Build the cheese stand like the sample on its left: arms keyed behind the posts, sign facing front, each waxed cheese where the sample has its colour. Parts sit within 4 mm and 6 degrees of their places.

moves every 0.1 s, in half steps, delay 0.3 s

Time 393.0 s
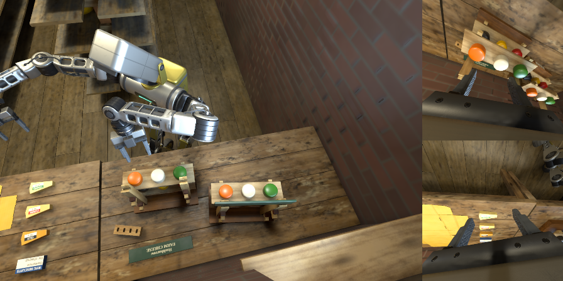C564 R280729356520593469583500556084e316683427 L443690325519590461590500543069e505644337

B502500579
B502500575
B502500571
R498500501 B501500567
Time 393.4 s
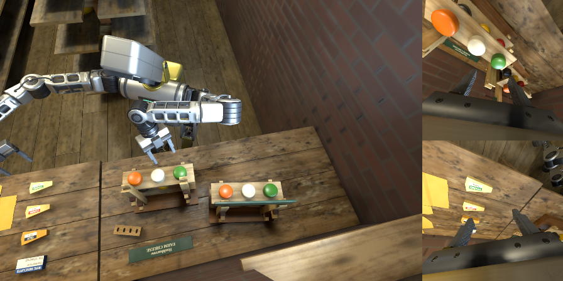C564 R301729317527593475567500574084e319683395 L467690326528590467577500564069e524644354

B501500562
L498500501 B501500557
B501500551
B501500544
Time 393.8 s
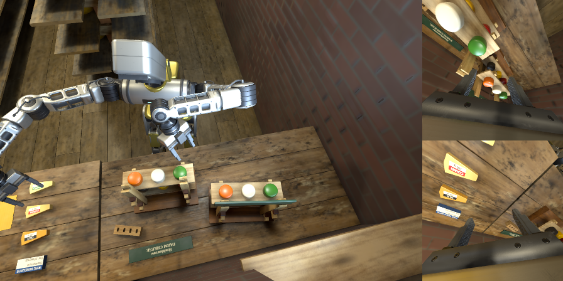C564 R325729290532593481551500586084e327683370 L486690332534590473563500578069e536644370

R498500501 B501500537
B501500531
R497500500 B501500524
B501500516
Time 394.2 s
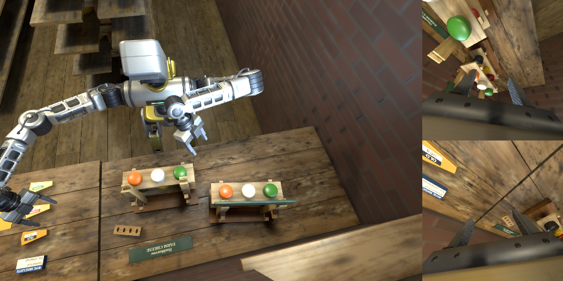C564 R344729275534593486539500592084e335683354 L498690338537590478551500586069e542644382

R497500502 L499500498 B500500508
B500500506
B500500513
L500500500 B500500527
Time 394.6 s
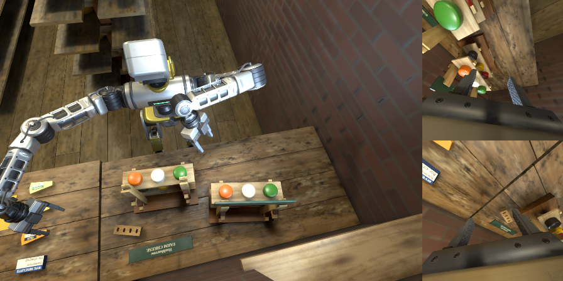C564 R352729269535593487534500594084e339683348 L502690341538590480547500588069e544644387

R505500496 B500500541
L501500502 B500500553
R504500499 L501500502 B500500563
B500500570
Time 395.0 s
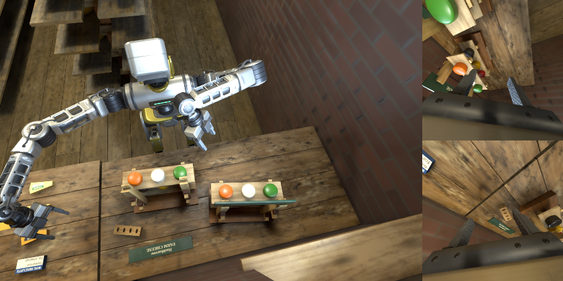C564 R362729263536593490527500596084e345683341 L507690345540590483540500592069e546644394

B500500574
L501500502 B500500575
B500500573
B500500569
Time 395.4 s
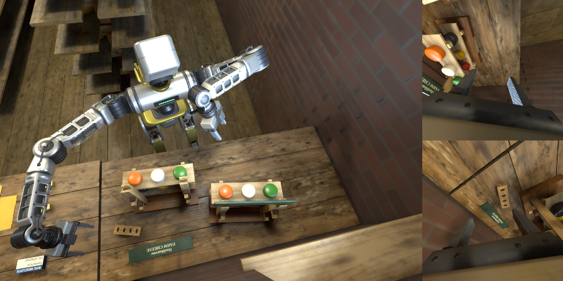C564 R396729250537593497507500600084e363683322 L521690359542590491521500598069e549644415

B500500561
B500500551
L499500498 B500500539
R497500500 B500500526
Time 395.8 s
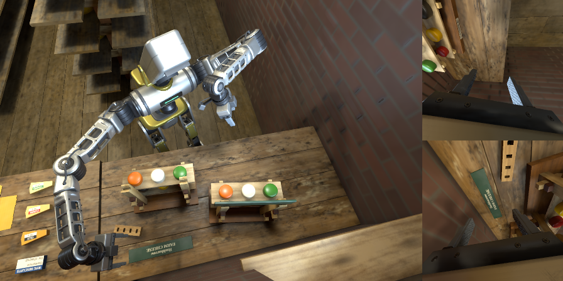C564 R432729244537593505487500599084e385683308 L533690376543590500501500600069e548644437

hold
R494500499 L499500498
hold
hold
